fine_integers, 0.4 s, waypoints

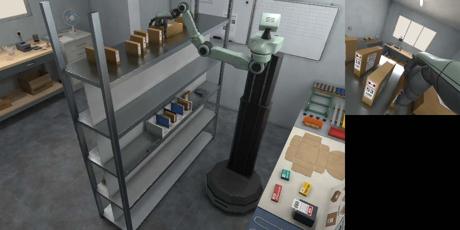R 272 -763 837, 27 -23 -93, 12 -95 27, 78, tips 8 -2 149, 27 50 77, 5 140 148, -13 45 71. Base. Camera 1798 476 1440, -66 -47 -58, -59 81 1
27182,-76317,83699,28507,2242,3704,7801,781,-183,14885,2747,5049,7715,474,14008,14775,-1327,4497,7053,0,0,0

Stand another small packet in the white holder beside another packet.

27121,-76429,83569,28450,2300,3725,6314,1344,927,15080,2706,4970,7770,490,12977,15097,-1329,4541,7111,2,0,-4
